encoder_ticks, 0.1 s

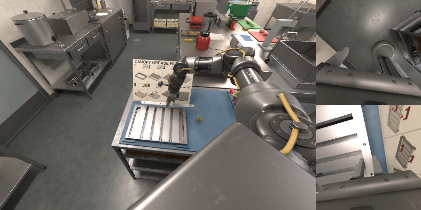R joints 81 56 -102 87 -59 0 -109, 541 -424 88, 13 16 -98, 75 -66 0, 23. L joints -28 125 23 116 -67 23 136, 418 475 326, 0 0 -100, 0 -100 0, 110. Torso joints 906. Base. Head -35 48. Camera 115 -45 700, 55 -38 -74, -57 -82 0
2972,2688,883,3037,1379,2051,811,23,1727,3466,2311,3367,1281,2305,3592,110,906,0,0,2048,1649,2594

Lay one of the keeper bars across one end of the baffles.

2967,2631,892,3008,1376,2043,838,0,1728,3466,2311,3369,1281,2304,3593,110,906,0,0,2048,1650,2594
